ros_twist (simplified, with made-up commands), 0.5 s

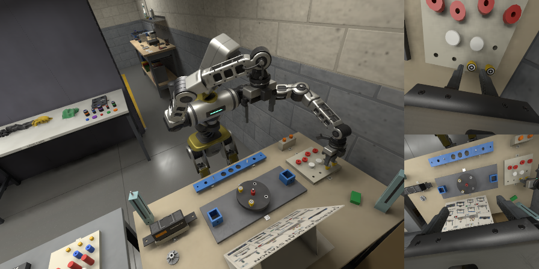R 402 41 1269, 0 0 -100, 0 100 0, 110. L 505 445 840, 0 0 -100, 1 100 0, 37. Base. Camera 886 -368 1685, -75 26 -61, 43 89 -16

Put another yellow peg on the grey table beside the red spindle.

right_twist: {linear: {x: 0.000, y: 0.000, z: 0.000}, angular: {x: 0.00, y: 0.00, z: 0.00}}
right_gripper: {position: 0.110}
left_twist: {linear: {x: -0.001, y: -0.001, z: -0.059}, angular: {x: 0.00, y: 0.00, z: 0.00}}
left_gripper: {position: 0.037}
cmd_vel: {linear: {x: 0.000, y: 0.000}, angular: {z: 0.000}}
